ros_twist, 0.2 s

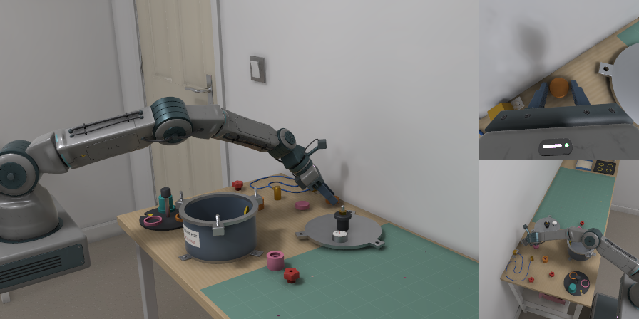R 865 -196 22, 56 -32 -77, -50 -87 0, 46. Camera -119 -1379 645, 48 82 -31, 86 -51 -5

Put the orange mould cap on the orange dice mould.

twist: {linear: {x: 0.000, y: 0.000, z: 0.000}, angular: {x: 0.00, y: 0.00, z: 0.00}}
gripper: {position: 0.036}
